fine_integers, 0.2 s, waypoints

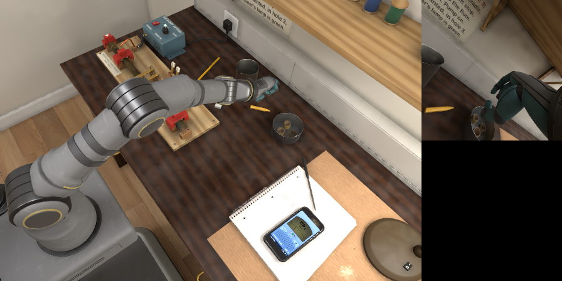R 708 28 133, 39 0 -92, 91 -14 39, 9, tips 14 24 90, 15 55 91, 5 37 63. Base. Camera 170 -406 884, 33 45 -83, 80 -60 0
70835,2754,13325,21503,18661,4356,904,1415,2410,8999,1454,5483,9119,513,3666,6265,0,0,0

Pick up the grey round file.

70818,2793,13324,21495,18656,4348,918,1413,2488,8997,1393,5489,9116,511,3668,6279,484,-4177,0
